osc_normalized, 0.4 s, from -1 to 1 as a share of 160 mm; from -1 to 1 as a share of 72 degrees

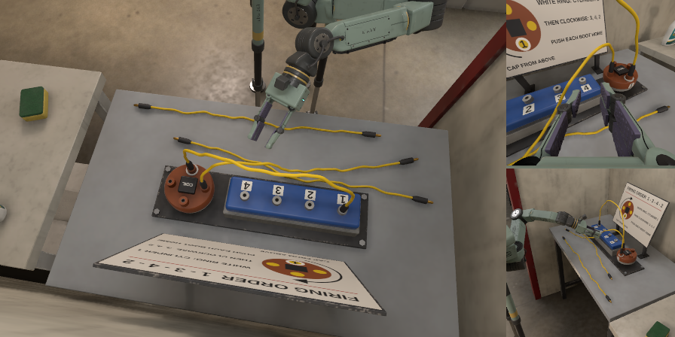R 732 -163 172, 72 -52 -45, -61 -79 -5, 33. Base. Camera 1116 -191 922, -38 0 -93, 6 100 -2

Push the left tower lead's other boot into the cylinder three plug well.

[-0.063, 0.658, -0.155, 0.263, 0.126, -0.099, 0.45, 0.000, 0.000, 0.000]
